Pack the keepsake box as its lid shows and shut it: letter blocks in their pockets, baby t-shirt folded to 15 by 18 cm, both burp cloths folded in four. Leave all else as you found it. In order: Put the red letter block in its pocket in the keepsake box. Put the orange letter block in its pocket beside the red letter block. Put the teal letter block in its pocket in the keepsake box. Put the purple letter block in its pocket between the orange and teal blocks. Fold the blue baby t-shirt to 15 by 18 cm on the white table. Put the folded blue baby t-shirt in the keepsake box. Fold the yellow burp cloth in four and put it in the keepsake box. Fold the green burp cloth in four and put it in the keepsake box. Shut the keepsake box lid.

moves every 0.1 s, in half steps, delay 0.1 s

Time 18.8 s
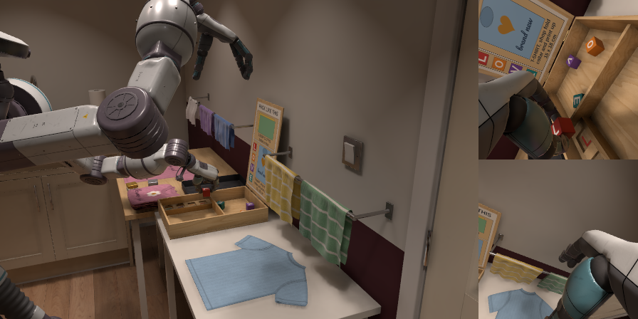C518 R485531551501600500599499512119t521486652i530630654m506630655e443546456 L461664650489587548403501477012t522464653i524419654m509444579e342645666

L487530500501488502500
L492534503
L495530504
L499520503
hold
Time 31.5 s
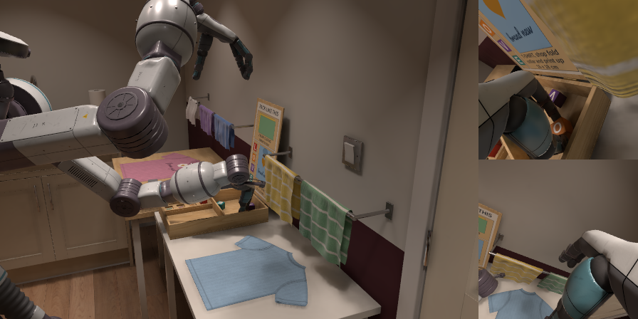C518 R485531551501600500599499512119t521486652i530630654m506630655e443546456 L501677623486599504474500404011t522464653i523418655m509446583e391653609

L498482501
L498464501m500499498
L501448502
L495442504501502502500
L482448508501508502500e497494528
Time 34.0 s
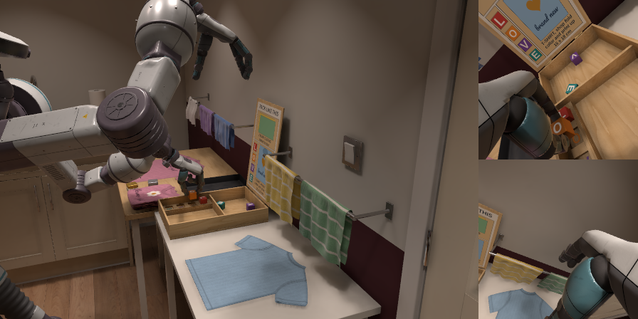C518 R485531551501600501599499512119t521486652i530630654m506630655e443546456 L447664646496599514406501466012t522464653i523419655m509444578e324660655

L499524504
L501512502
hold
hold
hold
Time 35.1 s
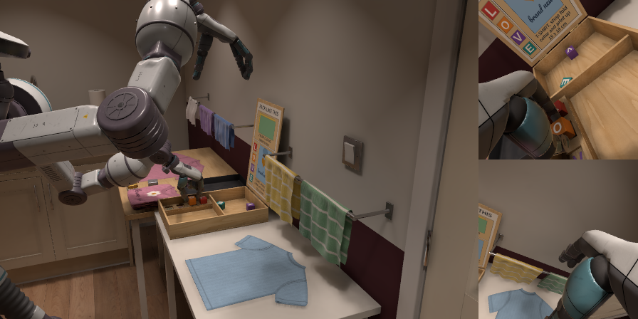C518 R485531551501600500599499512119t521486652i530630654m506630655e443546456 L446671647495599513406500466012t522464653i523419655m509444578e321661653

L500504500
L500504500
L500504500
L500506500
hold
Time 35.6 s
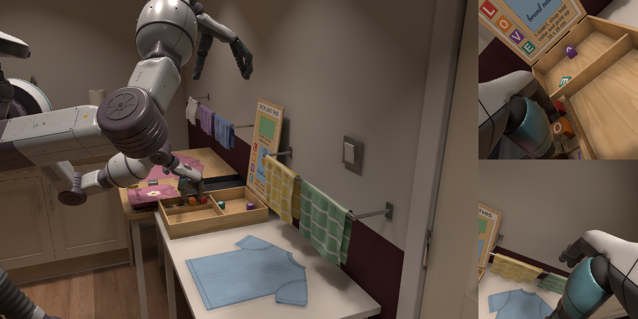C518 R485531551501600500599499512119t521486652i530630654m506630655e443546456 L446672647495599513406500466012t522464653i523419655m509444578e321661653

L500504500
L500504500
hold
hold
Lt502489498i501510498
Lt501495499i501504499
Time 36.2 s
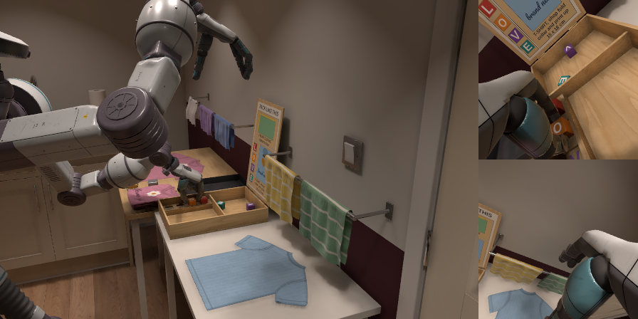C518 R485531551501600500599499512119t521486652i530630654m506630655e443546456 L446673646495599513406500466012t522464653i523419655m509444578e320662653

Lt499500500i500499500
Lt500501500
Li500499500
Lt500501500i500499500
Li500498500
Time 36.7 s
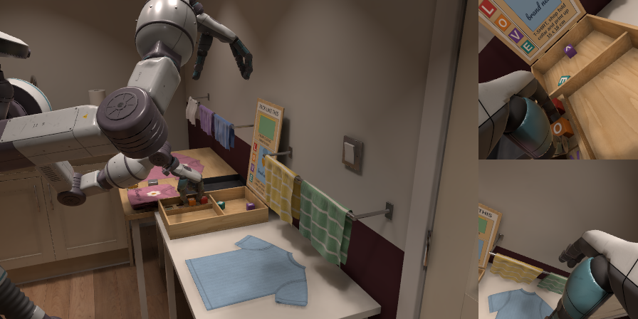C518 R485531551501600500599499512119t521486652i530630654m506630655e443546456 L446673646496599513406500466015t522466653i523418655m509444578e320662653

Lt500501499i499497500
hold
Li499496500
hold
hold
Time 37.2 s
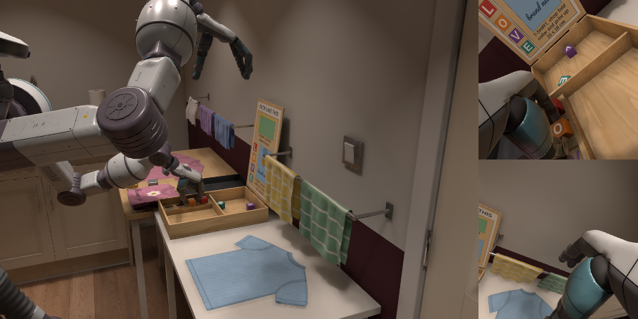C518 R485531551501600500599499512119t521486652i530630654m506630655e443546456 L446673646496599513406500466016t522467653i523417654m509444578e320662653

Lt499501501i499495501m500501503
L500500500t499500500i500498500m499502514
Lt500496500i500502500m500502512
Lt500501500i500500501m500501505
Li500499501m500500503
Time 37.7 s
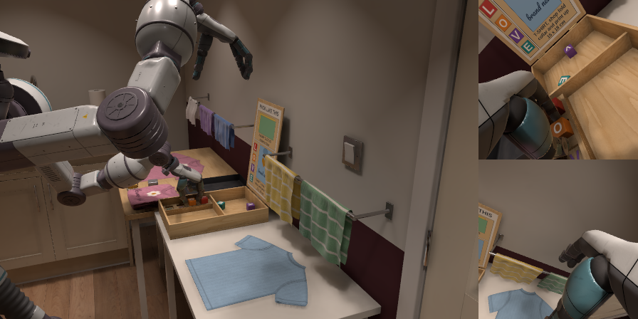C518 R485531551501600500599499512119t521486652i530630654m506630655e443546456 L446672646496599513406500466016t521467653i523416654m509446589e320662653

hold
Lt500501500
Lm500499502
L500490500m500499501
L501474497i499499500
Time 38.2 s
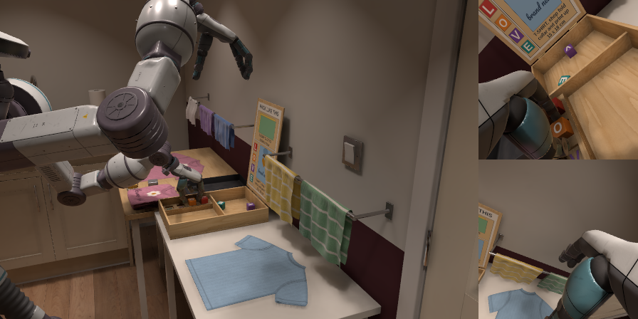C518 R485531551501600500599499512119t521486652i530630654m506630655e443546456 L446672646495599513406500466017t521469653i523416655m509446592e320662653

L506460498501504502500e521484518
L511456496503508501500i500501500
L514466497503518501500i500501500
L510482499503528501500
L509492501503534501500
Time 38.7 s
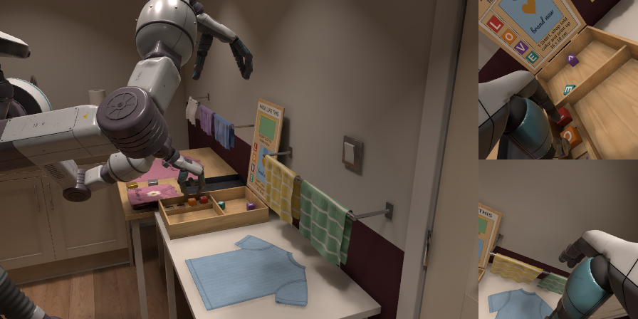C518 R485531551501600500599499512119t521486652i530630654m506630655e443546456 L448664646496599515404500472018t521468653i523415655m509446593e325658657

L511496502503534501500
L513496502503534501500
L513496502504534499500
L513498502502536499500
L513500502503536501500
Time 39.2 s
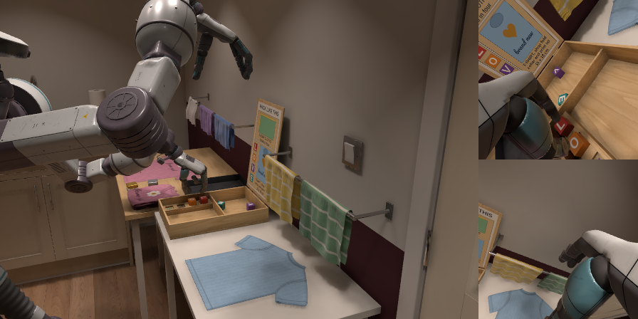C518 R485531551501600500599499512119t521486652i530630654m506630655e443546456 L451662646500598519400500503018t521468653i523415655m509446593e324651664

L515498501503534501500
L515500501503534501500
L514498504503534501500
L514498504503536501500
L513500502503536501500
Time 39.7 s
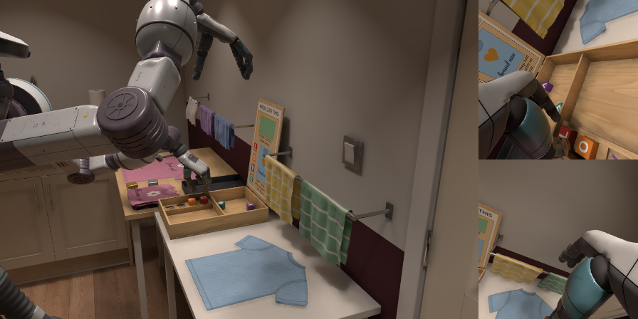C518 R485531551501600500599499512119t521486652i530630654m506630655e443546456 L455662647506597522406498534018t521468653i523415655m509446593e325644671

L515498501502534499500
L515498501502534499500
L513500502504534501500
L514498504504534501500
L514498504503534501500
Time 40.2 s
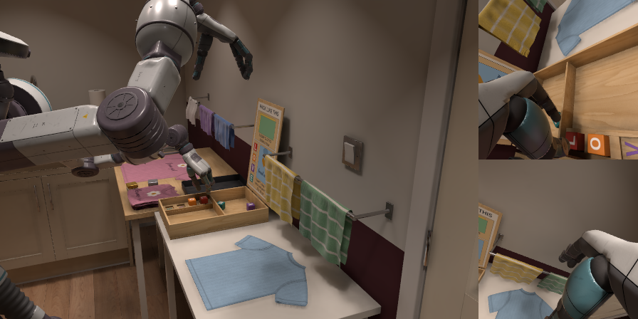C518 R485531551501600500599499512119t521486652i530630654m506630655e443546456 L459661647512597522422496562018t521468653i523415655m509446593e329638676

L516498503503534503500
L515498501503534503500
L515498501503536501500
L514498504504536501500
L514498504504534501500
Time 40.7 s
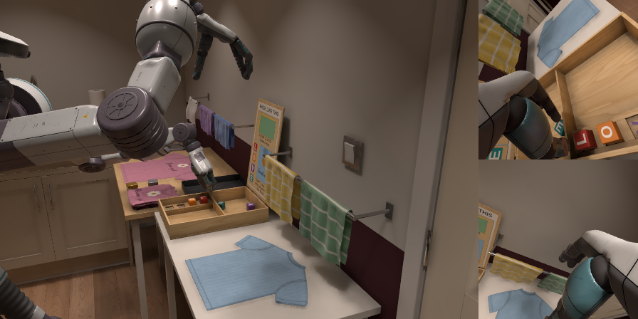C518 R485531551501600500599499512119t521486652i530630654m506630655e443546456 L463661647518596520446493584018t521468653i523415655m509446593e336634677

L514498504503534501500
L513500502503534503500
L513500502505534502500
L513502502504534501500
L514502504503534501500
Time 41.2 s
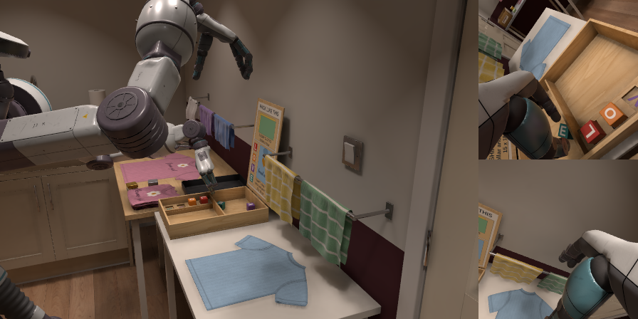C518 R485531551501600500599499512119t521486652i530630654m506630655e443546456 L467661648523596517475489596018t521468653i523415655m509446593e345631677

L514504504503534503500
L517506505505534502500
L518510504506534500500
L520514504506534500500
L521516505506534500500
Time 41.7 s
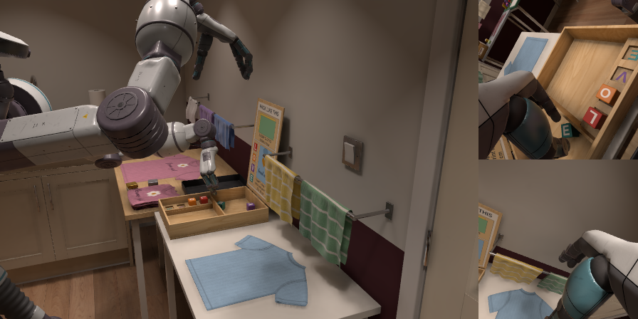C518 R485531551501600500599499512119t521486652i530630654m506630655e443546456 L471662649528595512507485599018t521468653i523415655m509446593e355629674

L520518508506534500500
L517518507506532498500
L516518503506526498500
L511514502504520501500
L510508503503516501500
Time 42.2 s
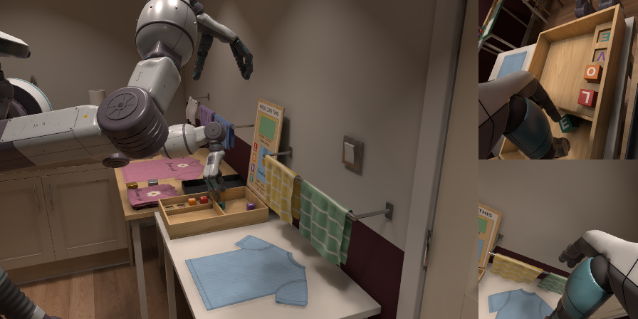C518 R485531551501600500599499512119t521486652i530630654m506630655e443546456 L476667650532594508535481592018t521468653i523415655m509446593e364627671

L505506502502510499500
hold
hold
hold
hold
L502502499
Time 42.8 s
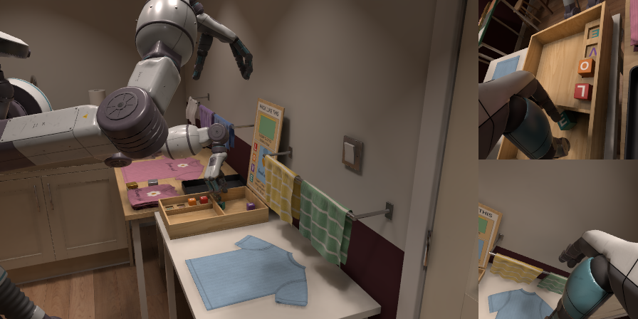C518 R485531551501600500599499512119t521486652i530630654m506630655e443546456 L477668651533594506542479588018t521468653i523415655m509446593e367626670

L502506499
L502506499
L500506500
L500506500
L500508500
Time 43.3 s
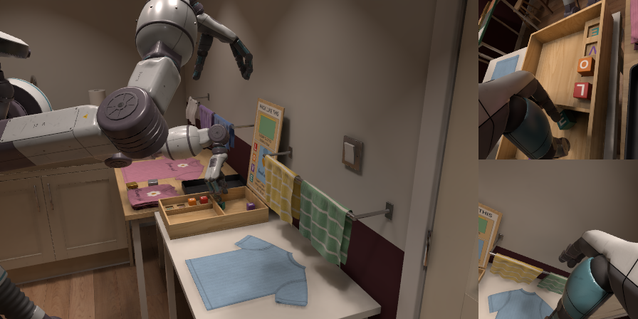C518 R485531551501600500599499512119t521486652i530630654m506630655e443546456 L478669650533594507542479588018t521468653i523415655m509446593e367626670

L503506501
L503506501
L502506499
L500508500
L500500500
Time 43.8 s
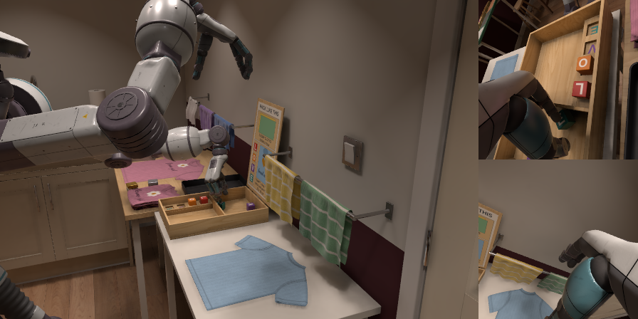C518 R485531551501600500599499512119t521486652i530630654m506630655e443546456 L478671650533594506542480588017t521468653i523416655m509446593e367627669

Li500499500
Li500499500
hold
hold
hold
L503500497
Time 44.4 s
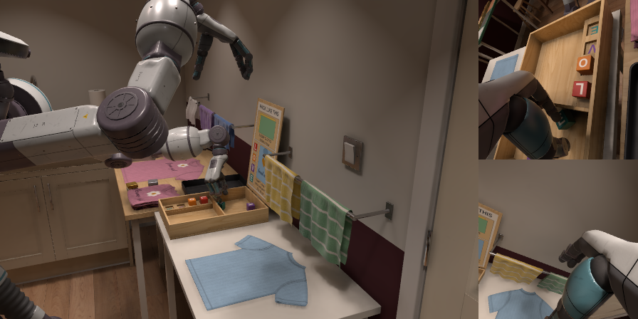C518 R485531551501600500599499512119t521486652i530630654m506630655e443546456 L478671650533594506542479588018t521468653i523416655m509446593e367627669

L507500495
L510500492
L511500490
L512500487
L514500487
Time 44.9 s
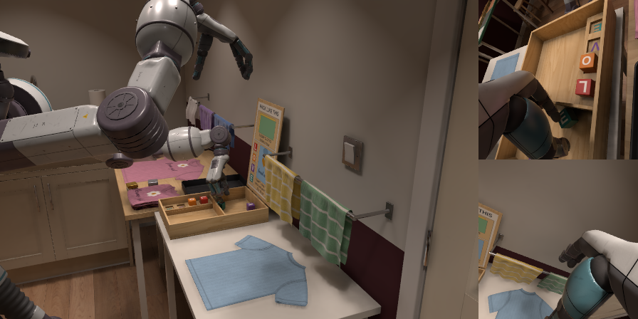C518 R485531551501600500599499512119t521486652i530630654m506630655e443546456 L480671649533594506542479588018t521468653i523416655m509446593e369627668

L514502487
L512500487
L513500489
L513498489
L512500487
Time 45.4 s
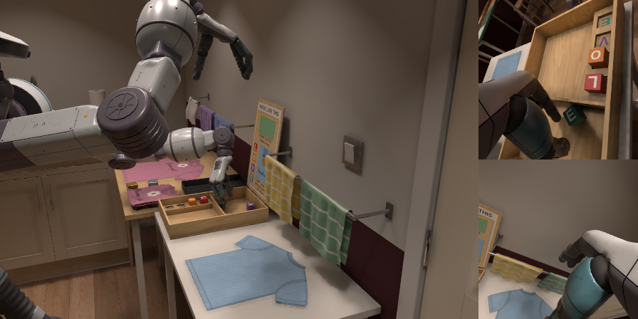C518 R485531551501600500599499512119t521486652i530630654m506630655e443546456 L483671646532594507542479588018t521468653i523416655m509446593e373627666

L512500485
L512502487501500502500
L513500489
L513500489
L512500487
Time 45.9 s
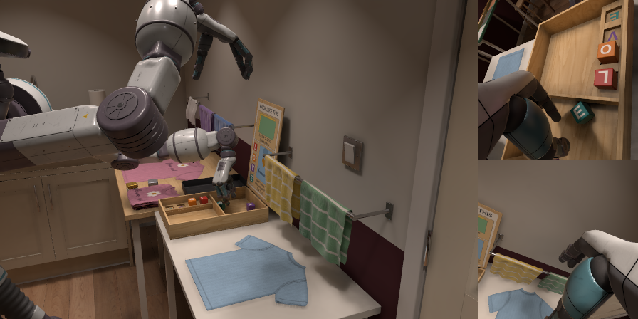C518 R485531551501600500599499512119t521486652i530630654m506630655e443546456 L486671643532595507542480588018t521468653i523416655m509446593e377627663

L511500488
L509500490
L509500495502498499500
L507500495
hold
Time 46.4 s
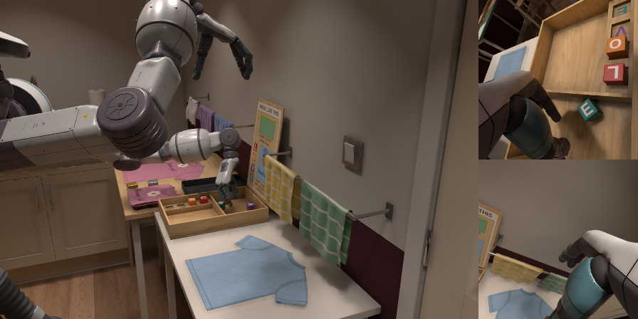C518 R485531551501600500599499512119t521486652i530630654m506630655e443546456 L489671640532595507542479588018t521468653i523416655m509446593e379627661

hold
hold
L492498507
L484498514
L476496523
L471496527
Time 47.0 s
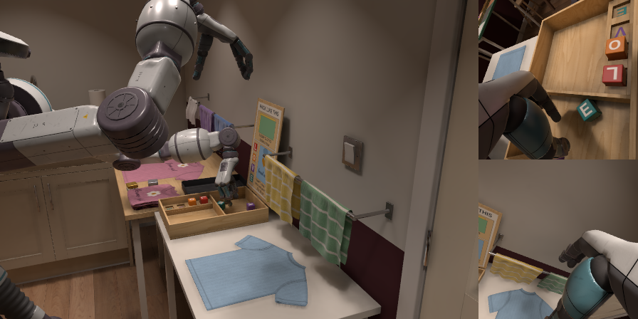C518 R485531551501600500599499512119t521486652i530630654m506630655e443546456 L489670641532594508541479589018t521468653i523416655m509446593e378627662

L468496530
L468496530
L473498526
L478502522
L484506516
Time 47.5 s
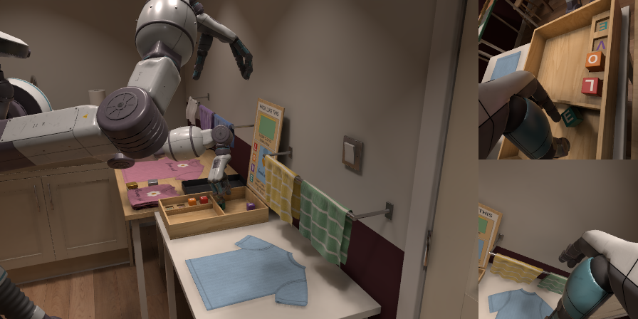C518 R485531551501600500599499512119t521486652i530630654m506630655e443546456 L481669648532594508541479589018t521468653i523416655m509446593e370627667

L489508510
L493506505
hold
hold
hold
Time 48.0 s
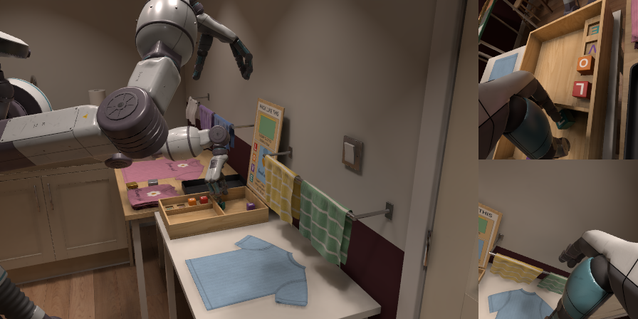C518 R485531551501600500599499512119t521486652i530630654m506630655e443546456 L478671650532594508541479589017t521468653i523416655m509446593e368627669

hold
L500502500
hold
L500504500
hold
L501502502
L502502499
L506502498i499499500
L508502493
L511502490i499498500
L513502489
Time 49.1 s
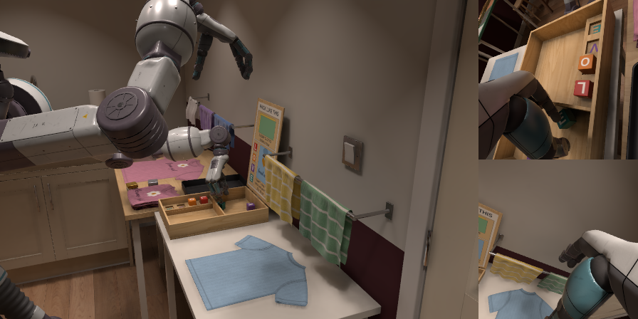C518 R485531551501600500599499512119t521486652i530630654m506630655e443546456 L479671650532595508541479589017t521468653i523416655m509446593e368627668

L513502489
L511504488
L511504488
L513502489
L513502489i499497501
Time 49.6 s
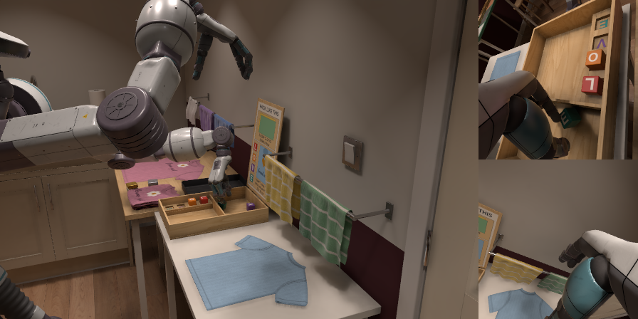C518 R485531551501600500599499512119t521486652i530630654m506630655e443546456 L482671647532595508541479589017t521468653i523416654m509446593e371627666

L513500489
L511500488i499500500
L511500488i500502499
L511502490
L513502489i500501500
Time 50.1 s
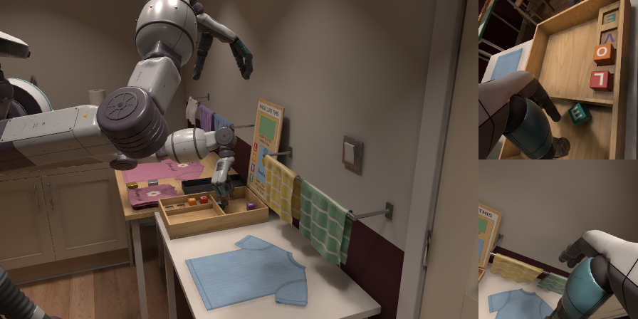C518 R485531551501600500599499512119t521486652i530630654m506630655e443546456 L485671644532595508541479589018t521468653i523415655m509446593e375627664

L513502489
L511502490
L511502490
L511502490
L509502490
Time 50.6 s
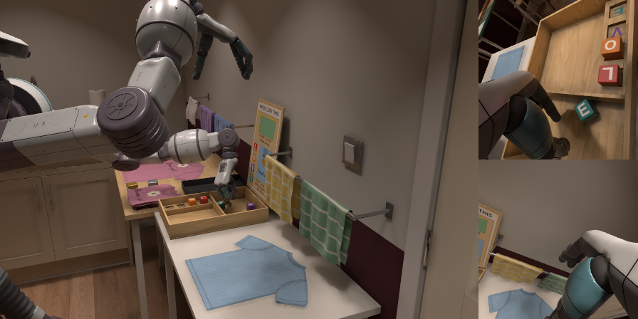C518 R485531551501600500599499512119t521486652i530630654m506630655e443546456 L489672641532595508541479589018t521468653i523415655m509446593e378627662

L508502493
L504504494
L503502497
hold
hold
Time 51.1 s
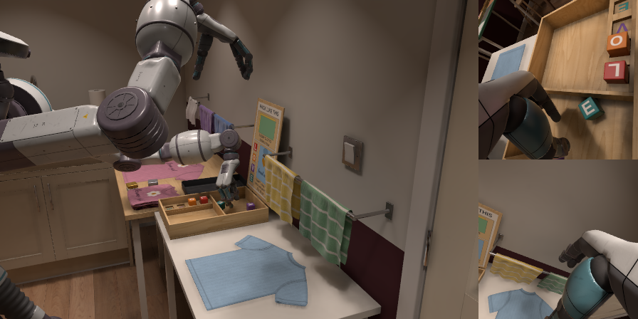C518 R485531551501600500599499512119t521486652i530630654m506630655e443546456 L490672639532595508541479589018t521468653i523415655m509446593e379627660

hold
L498492501498494501500t500504500i499497500
L497482503499484503500t500505500i499495500
L493474505498474505500
L489474506498470507500
L487482506496468508500
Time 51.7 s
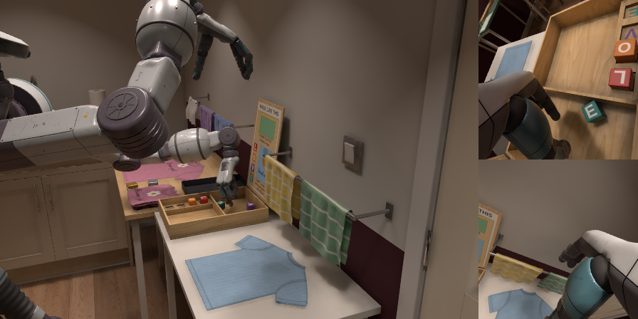C518 R485531551501600500599499512119t521486652i530630654m506630655e443546456 L489669640529595510532480593024t521473653i522411655m509446593e378627661

L490490508496466506500
L489498506496466506500
L489498506496466506500
L487500506494466506500
L488500508494466506500
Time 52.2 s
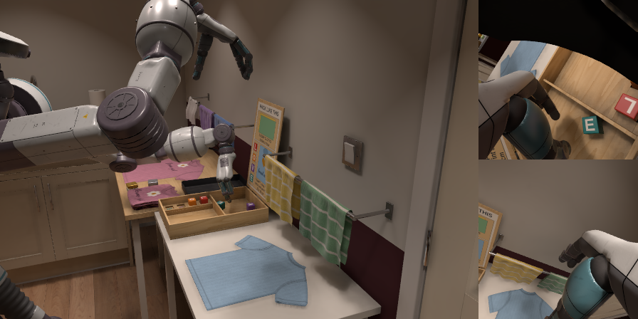C518 R485531551501600500599499512119t521486652i530630654m506630655e443546456 L486666642519597515504484599025t521473653i522411655m509446593e373629663

L487502506496466506500
L487500506495466504500
L487500506496466506500
L488502508496468506500
L488502508496468506500
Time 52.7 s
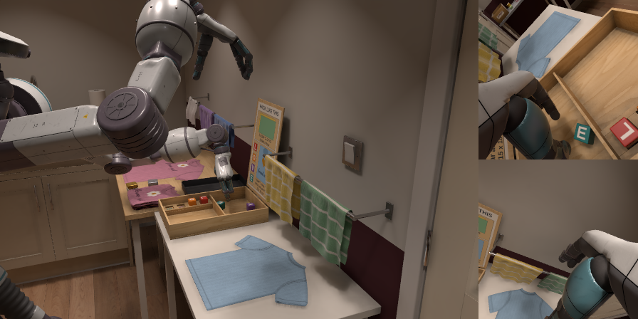C518 R485531551501600500599499512119t521486652i530630654m506630655e443546456 L482666644509599515473488596025t521473653i522411655m509446593e367632666

L487502506496466506500
L487502506496466506500
L489502506495468504500
L489508506495474504500
L489514506497482503500
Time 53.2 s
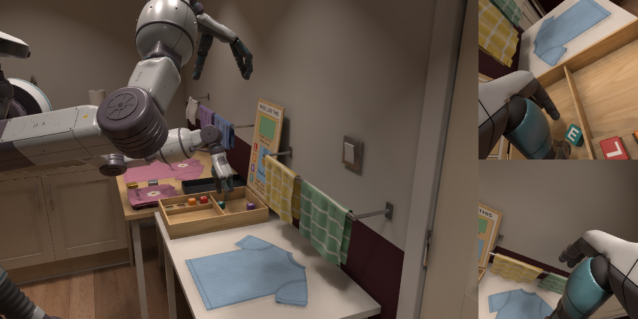C518 R485531551501600500599499512119t521486652i530630654m506630655e443546456 L479667645499599512446490584025t521473653i522411655m509446593e361635667

L492520503499490503500
L496522499
L499516498
hold
hold
